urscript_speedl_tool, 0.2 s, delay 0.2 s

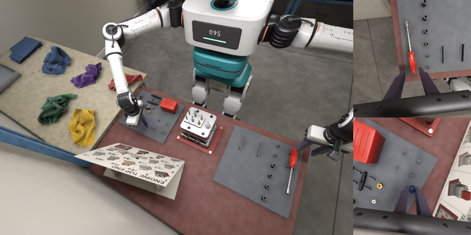R -306 804 391, 0 100 0, -16 0 -99, 19. L 443 744 194, 0 100 0, -90 0 43, 44. Base. Camera 866, -13 88 47, 99 15 0

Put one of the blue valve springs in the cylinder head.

speedl(in_tool([0.204, 0.018, -0.148, 0.00, -0.02, -0.85]), a=5) # right
rq_move(255) # right
speedl(in_tool([0.000, 0.000, 0.000, 0.00, 0.00, 0.00]), a=5) # left
rq_move(168) # left
set_base([0.000, 0.000, 0.00])
